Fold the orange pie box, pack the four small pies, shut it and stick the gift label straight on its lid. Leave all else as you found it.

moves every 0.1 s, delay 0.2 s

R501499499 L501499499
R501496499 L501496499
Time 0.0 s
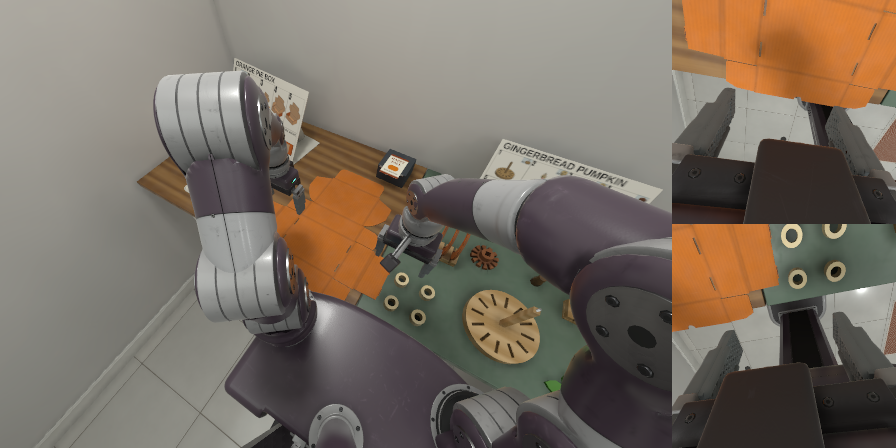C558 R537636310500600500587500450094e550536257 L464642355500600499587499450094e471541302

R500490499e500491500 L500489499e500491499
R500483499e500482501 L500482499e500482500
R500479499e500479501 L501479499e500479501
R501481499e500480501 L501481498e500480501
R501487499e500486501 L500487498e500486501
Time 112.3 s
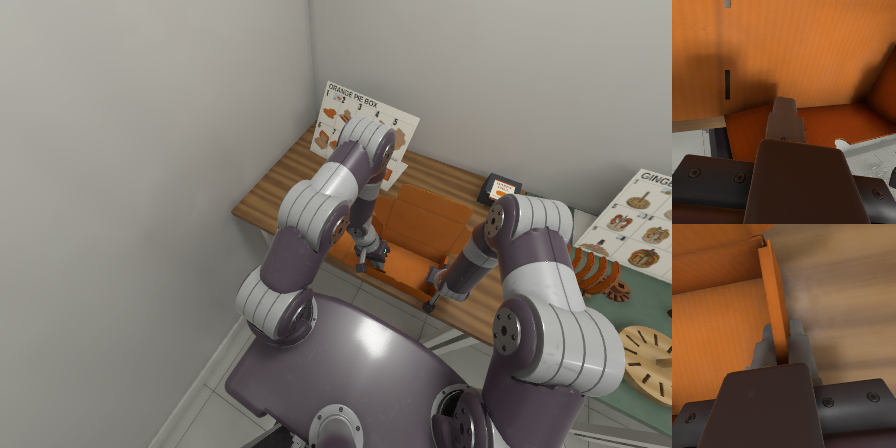C558 R584702326522588542589500454013e570582299 L536701331537591481581458458000e512579340

L496499511501500499500
L491499524504499498500
L481499532505498497500
L471497534505497497500
L467489534506496496500
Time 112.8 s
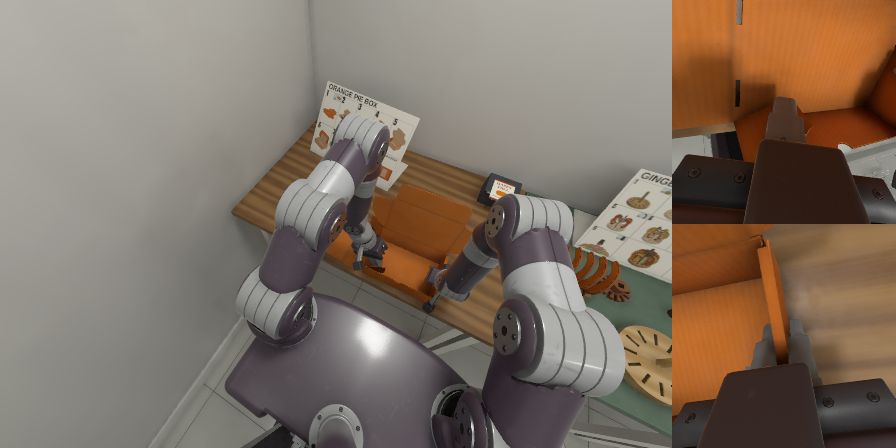C558 R584702326522588542589500454013e570582299 L534701337539591485580458458000e510579341

L467479533508496495500
L471472533509495494500
L478469536510494494500
L490470541510494494500
L503474544510494494500
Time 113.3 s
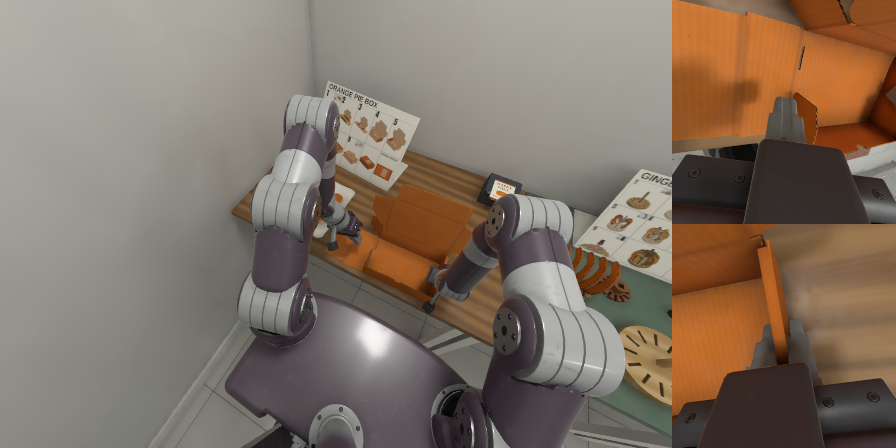C558 R584702326522588542589500453013e570582299 L517691356549587500579455458000e489573347

L513477547510494496500
L519479547509495497500
L524481546509496496500
L528484541508496496500
L534490521
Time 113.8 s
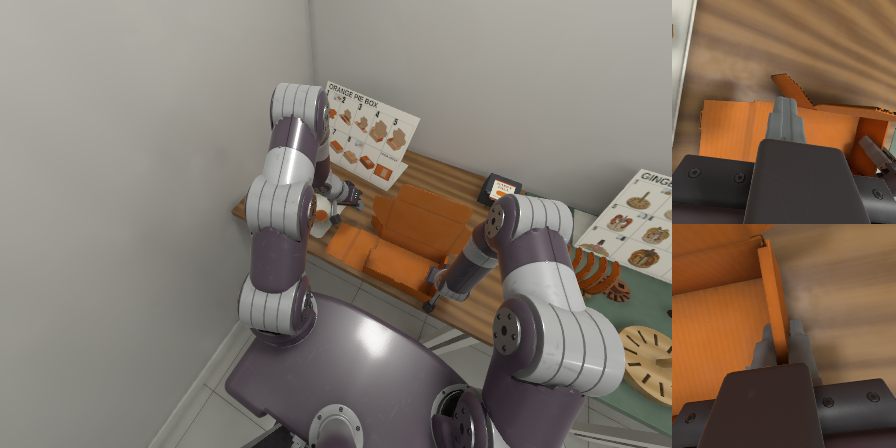C558 R584702326522588542589500453013e570582299 L522678381555581520580456458000e484567345

L536495500
L520498487
L501498481
L491498480
L490499480
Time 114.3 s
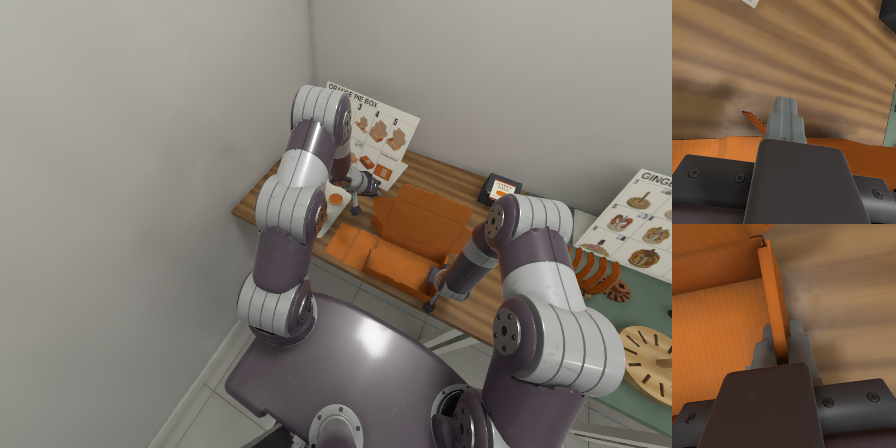C558 R584702326522588542589500454013e570582299 L535675386557578526580456458000e493567343

L493499479500500500500
L495499478
L498499478
L501498478
L504497479
